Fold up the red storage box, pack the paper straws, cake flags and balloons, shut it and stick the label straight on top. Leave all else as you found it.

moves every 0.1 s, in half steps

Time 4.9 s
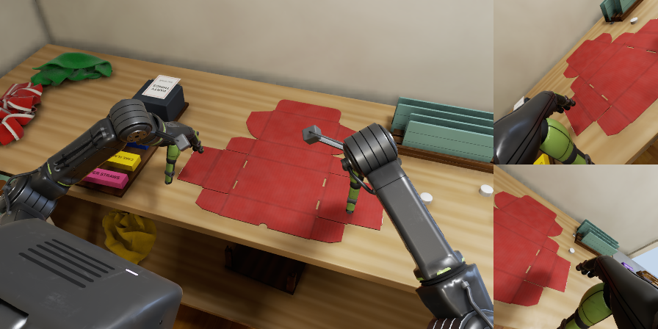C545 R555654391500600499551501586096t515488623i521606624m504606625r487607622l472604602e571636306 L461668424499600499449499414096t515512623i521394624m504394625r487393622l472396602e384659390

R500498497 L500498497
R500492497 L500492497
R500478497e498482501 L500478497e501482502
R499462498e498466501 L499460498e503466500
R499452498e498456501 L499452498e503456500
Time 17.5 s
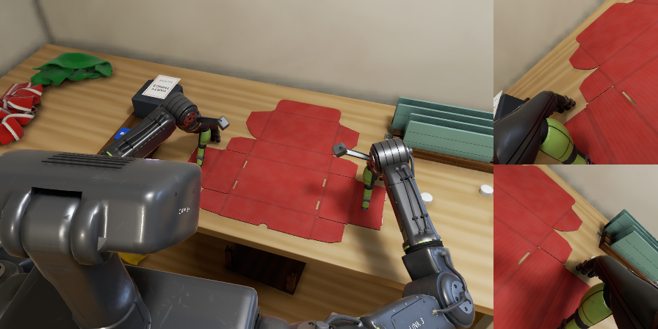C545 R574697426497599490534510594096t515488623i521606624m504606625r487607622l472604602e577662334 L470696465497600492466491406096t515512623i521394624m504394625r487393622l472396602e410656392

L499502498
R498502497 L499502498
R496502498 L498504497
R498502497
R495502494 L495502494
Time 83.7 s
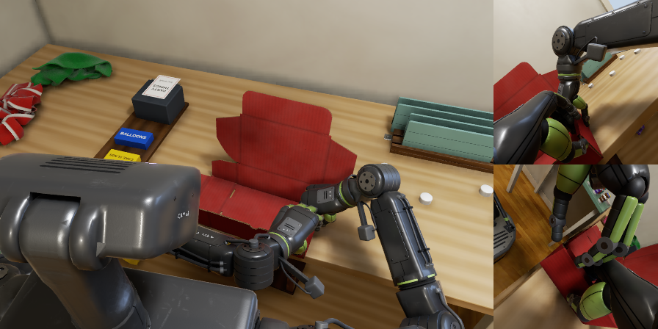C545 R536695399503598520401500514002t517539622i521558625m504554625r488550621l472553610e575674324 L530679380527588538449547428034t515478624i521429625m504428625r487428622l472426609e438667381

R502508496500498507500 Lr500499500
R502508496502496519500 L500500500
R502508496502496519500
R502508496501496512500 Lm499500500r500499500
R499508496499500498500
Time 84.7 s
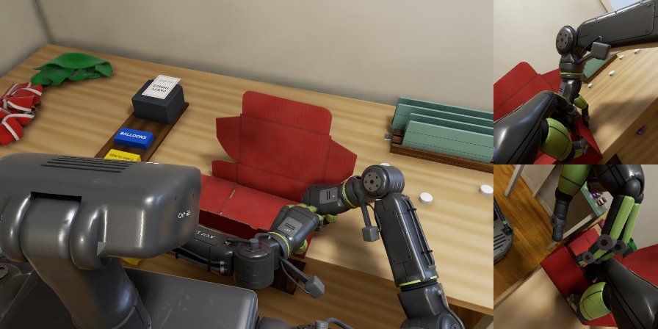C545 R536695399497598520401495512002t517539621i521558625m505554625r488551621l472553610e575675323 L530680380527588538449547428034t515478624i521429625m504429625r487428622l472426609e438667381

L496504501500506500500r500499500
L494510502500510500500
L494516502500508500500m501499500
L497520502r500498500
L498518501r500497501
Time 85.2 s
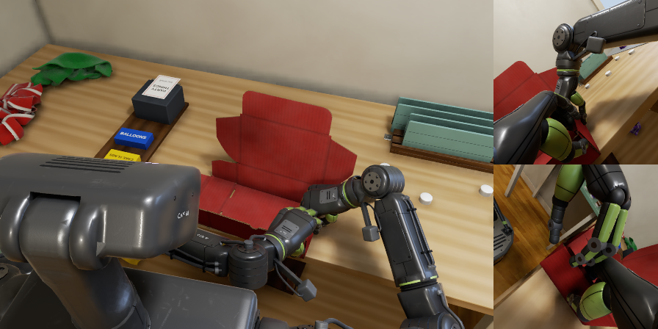C545 R536695399497598520401495512002t517539621i521558625m505554625r488551621l472553610e575675323 L529683380529588537445547431035t515478624i521429625m504427625r488430621l472426609e435668381

R499508496 L498518501r500496501
R499510496 L497522502m499501500
R499514496 L497526502m499502501
R500516497 L498532504m500504501r500497500
R500520497 L498536504m500505502
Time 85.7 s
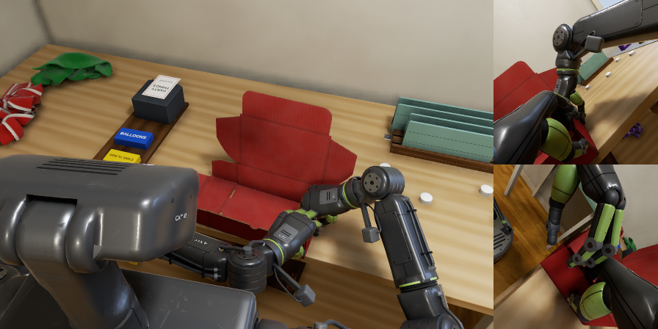C545 R536695399498598521401495512002t517539621i521558625m505554625r488551621l472553610e575675323 L529684380531587539446550432037t515478624i521429625m504424624r487427622l472426609e434670381

R499522498 L498538507m500506502
R500522497 L499540508m500508502
L499540508m501509502e493502500
Rt505535480i499475488m500488494 Lm501510503e493502500
Lm501511503r500499500
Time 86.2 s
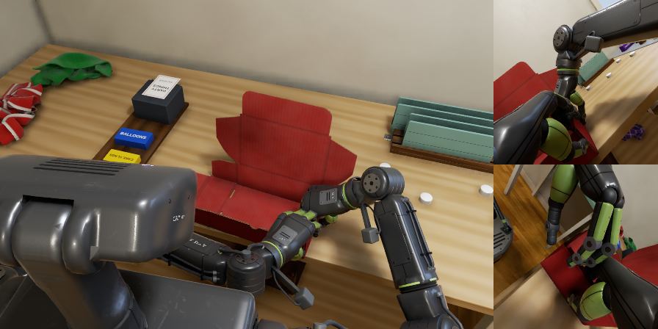C545 R536695399498598522401495513002t517539621i520558625m505554625r488551621l472553610e575675322 L529684379532586541447552433037t515478624i521429625m504423624r488426622l472426609e434669381

Lm501512503
Lm501513502r501500500
Lm501513501
L500540507m501514501
L500532507m501514501r499500500
R499518498 L499518506m501515500
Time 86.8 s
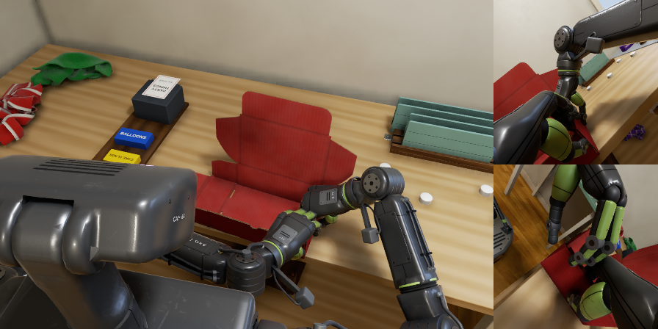C545 R536695399498598522401495512002t517539621i520558625m505554625r488551621l472553610e575675323 L529683380531586541446552433036t515478624i521429625m504426627r488427621l472426609e434669381

R500516497 L498500507m501515499
R500512497 L490482507489502506500e498484511
L468468511m500512497e479470526
R499510496499498498500 L445460516m499501498e458470531
R500510490499494498500 L430466523497504502500m499492500
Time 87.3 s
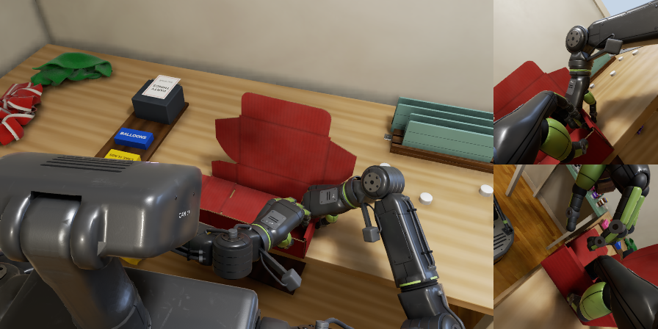C545 R536695399498598521401495511002t517539621i520558625m505554625r488551621l472553610e575674323 L521676382529588536444547431030t515478624i521429625m504438625r487427621l472426609e430664385

R501510484497490500500 L425478531497506502500m499490500r500501500
R502510479497486500500 L426484535497506502500
R501510474497482500500 L432488536495508504500m500496500e412484516
R503510473497480500500 L436490535495510504500e412476513
R502510476497482500500 L441490531495508504500
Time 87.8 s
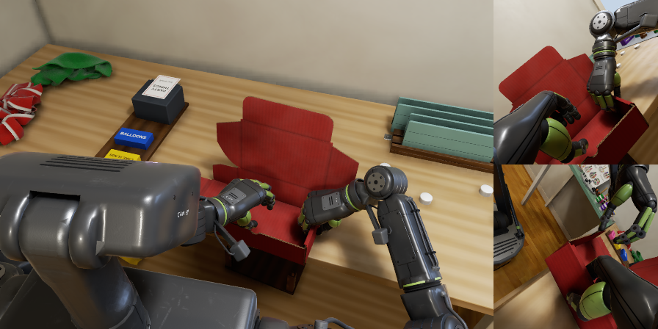C545 R537695395494598520400495497001t518540621i520559626m505554625r488548620l472553610e576674322 L503673392529591530438542434034t515478624i521429625m504428625r487428621l472426609e407660390

R502510479499486498500t502533480i500472486r500499500 L449492525497506502500
R501510482499490498500 L464494519500504503500
R500510487497494500500 L482496509500502503500
hold
hold
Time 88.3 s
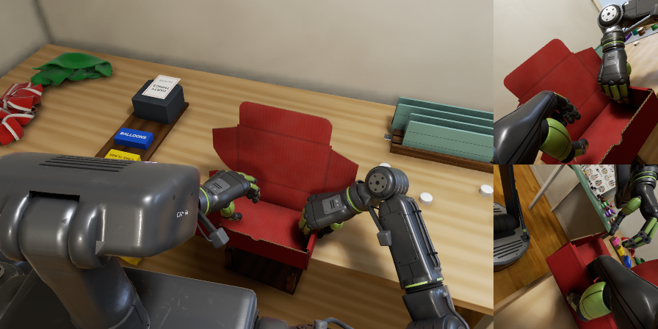C545 R537695393493598520401495491001t519540621i519559626m505554625r488548620l472553610e576673321 L496672395528592529435540435034t515478624i521429625m504428625r487428621l472426609e396657390

hold
hold
Rt501533481i500472486r500499500
L500502500
hold
Rt500533481r500501500
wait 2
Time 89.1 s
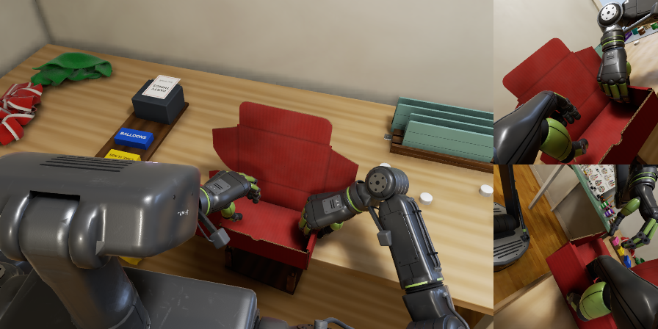C545 R537695393493598520400495491001t518540621i520560626m505554625r488549621l472553610e576673321 L496673395528592529435540435034t515478624i521429625m504428625r487428621l472426609e396658390

R500510493497496500500t500532481r501496498
R501510492497494500500
R501510492497494500500
R501510492499494498500 L499498498
hold
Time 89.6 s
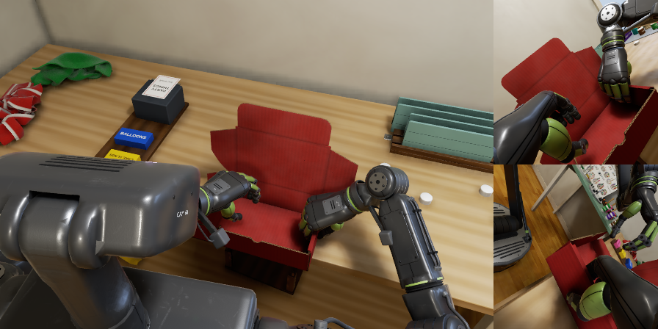C545 R537695392493598520401495488001t518540621i520560626m505554625r488547620l472553610e576673321 L496673395528592529435540435034t515478624i521429625m504428625r487428621l472426609e396658390

R501510494497498500500t499532481r500498499
R501510494
hold
R499498498500500500500
hold
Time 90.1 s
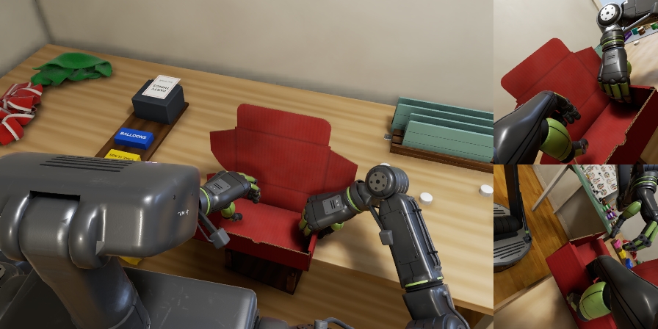C545 R537695392493598520401495488001t519540621i520559626m505554625r488547620l472553610e576673322 L496673395528592529435540435034t515478624i521429625m504428625r487428621l472426609e396658390

hold
hold
R499504496t499528485i499475488m500490494r500498499 L478498511499502498500t500504500i500496500m500497500r500496500l500496500
R500510493497498500500t498513495i500489496m500496498r500499500 L457498529500504500500t500515500i500485500m500486500r500485500l500485500
R500510493t500499500i500501500m500501500r500501500l500501500 L431498549500506500500m500486500
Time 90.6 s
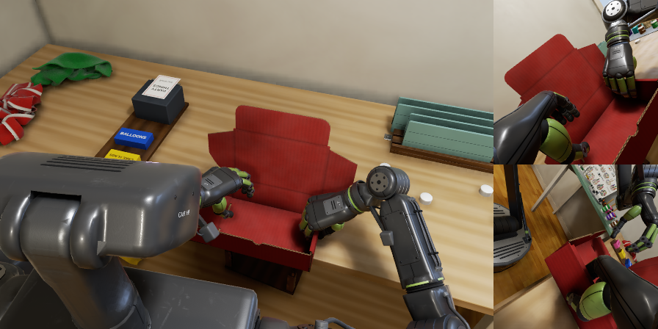C545 R537695392492598520401494488003t518539622i521560626m506554625r488548620l472553610e576673321 L491673399528592528434540436052t515487624i521419626m504419625r487418622l472415610e390657389

Rt500498500i499503500m500503500r500503500l500503500 L415498563498508501500
R499508496t500496500i499504500m500505500r500505500l500505500 L407498569498510501500e380456460
R499498498t499485501i500512499m500515500r500520501l500518500 L404496572498510501500e388448454
R499486498t498477502i500519498m499520500r500524501l500523500 L403496570498510501500e406448450
R499476498t498484502i501513499 L404498572500510500500
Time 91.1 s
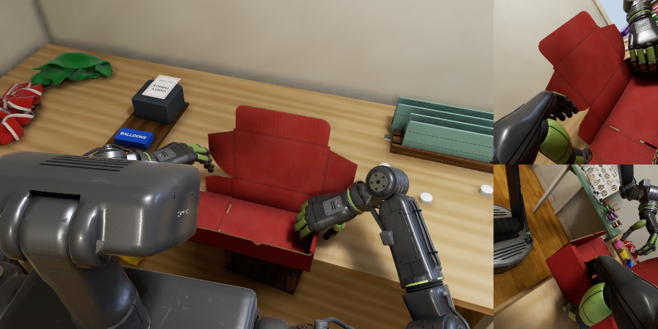C545 R537695391492598518401495487039t517520623i520577625m505573625r488570621l472574610e576673321 L465673418529593524428538442064t515493624i521414625m504414625r487413621l472411609e361646378

R500464497t498493501i501504500r500511500l501509499 L410500570498510501500
R498454494m499502500 L419500562498510501500
R494442489500504500500 L442498546500508500500
R490434487500512500500 L466498525
R487446492500526503500 L486498508
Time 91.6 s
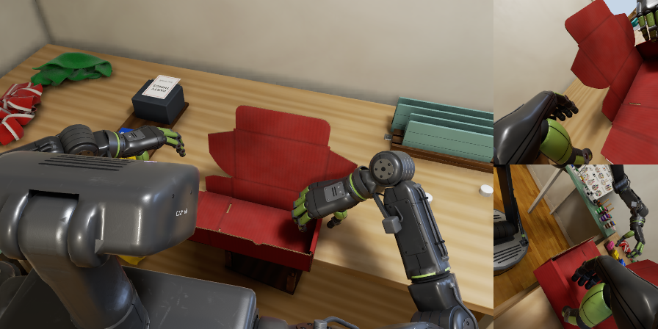C545 R535681390494598519400495494045t515517624i521577625m504577625r488577621l473579609e579669323 L449673431531593521425537446064t515493624i521414625m504414625r487413621l472411609e351638370

R480466500498540507500 L497498500
R478482507496550508500
R478488511499554508500
R478492511499554508500
R477492510498554507500
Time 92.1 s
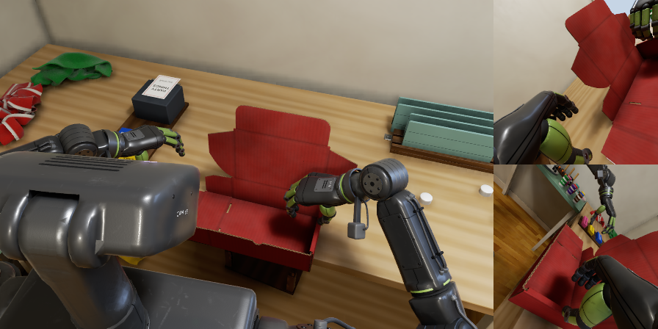C545 R530677392497598519409489540045t515517624i521577625m504577625r488577621l473579609e579671319 L449673431531593521424537446064t515493624i521414625m504414625r487413621l472411609e350638369

R478490511496554508500
R478492511497556510500
R478492511499556508500
R477490510498554507500
R477490510498554507500e474518529
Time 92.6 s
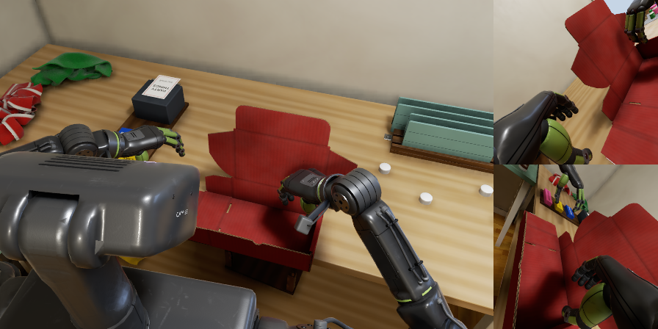C545 R524675396500599517441487580045t515517624i521577625m504577625r488577621l473579609e577673320 L449673431531593521424537446064t515493624i521414625m504414625r487413621l472411609e350638370

R478490511498556507500
R477490512497556510500
R478490511497554510500
R478492511498554507500
R480492510498552507500
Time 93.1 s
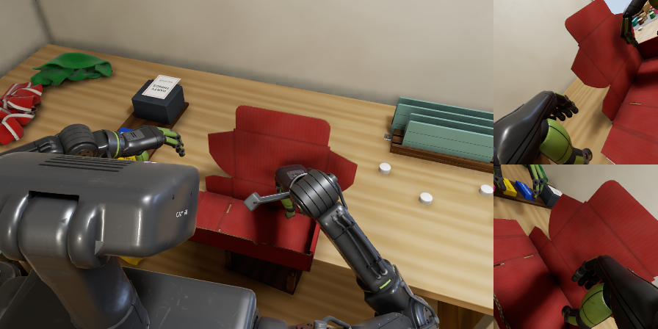C545 R518673399502599514489486598045t515517624i521577625m504577625r488577621l473579609e567678332 L449673431531593521424537446064t515493624i521414625m504414625r487413621l472411609e350638370

R483492508498542507500
R489494506498530504500
R497496502500516500500
hold
R500498497500500500500
hold
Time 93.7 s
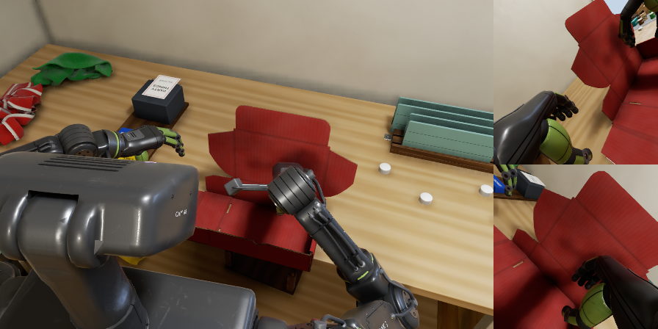C545 R516672400502599513509487599045t515517624i521577625m504577625r488577621l473579609e560678339 L449673431531593521424537446064t515493624i521414625m504414625r487413621l472411609e350638369

hold
hold
R502500499
R504500499 L503496498
hold
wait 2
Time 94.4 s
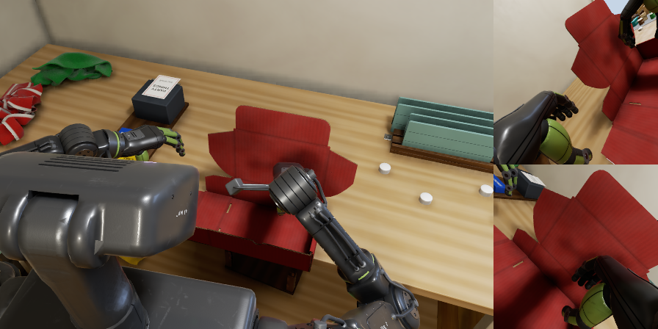C545 R516673401502599513509487599045t515517624i521577625m504577625r488577621l473579609e561678338 L449673431531593521424537446064t515493624i521414625m504414625r487413621l472411609e351638370

B497498495
B487494481
B474488463
B464484451
B462483448
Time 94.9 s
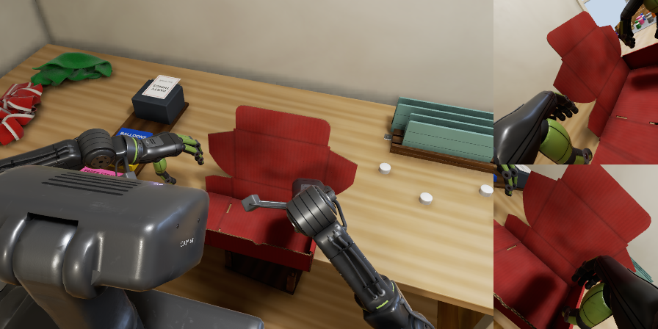C545 R528673385503599512518488598045t515517624i521577625m504577625r488577621l473579609e567678318 L464673422533593518420537453064t515493624i521414625m504414625r487413621l472411609e360638369

L501496494 B468485456
B479490471
hold
hold
hold
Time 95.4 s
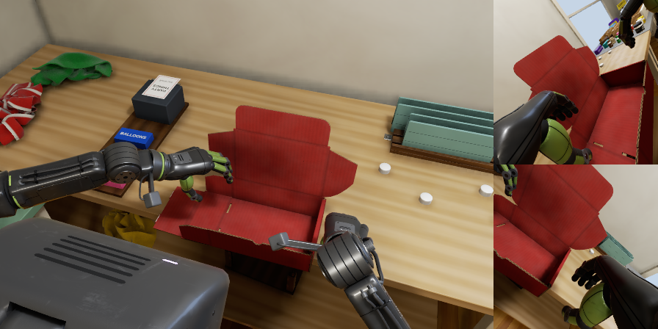C545 R538673368504599512527487595045t515517624i521577625m504577625r488577621l473579609e570678299 L478673410534593515416537461064t515493624i521414625m504414625r487413621l472411609e369638368

L500500500500502500500
hold
hold
hold
R500500500
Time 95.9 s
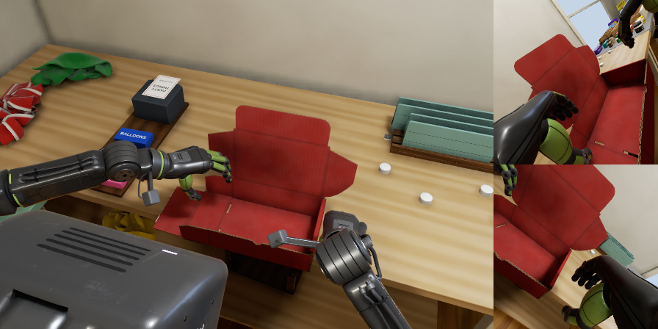C545 R538673368504599512527487596045t515517624i521577625m504577625r488577621l473579609e570678299 L477673410534593515415537462064t515493624i521414625m504414625r487413621l472411609e369638368

hold
hold
R495500506498498501500t500492500i500507500m500507500r500508500l500507500 L490498507490494497500
R487504520497494500500 L476498518481488494500
R479508536496492501500m500506500 L461500531470484490500
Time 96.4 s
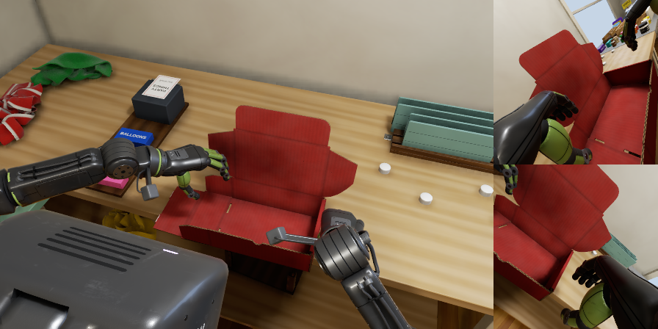C545 R537674370504599511525489596055t515512624i521583625m504582625r488583621l472585609e569678301 L475673412535593510418536455064t515493624i521414625m504414625r487413621l472411609e368638368

R473510547494490502500l500502500 L451500541460478487500
R469512553494488502500 L446500548455474486500
R470512550493488500500 L445502546454474485500
R471512549493488500500 L446502545454474485500
R471512551494488502500 L446502545455474486500
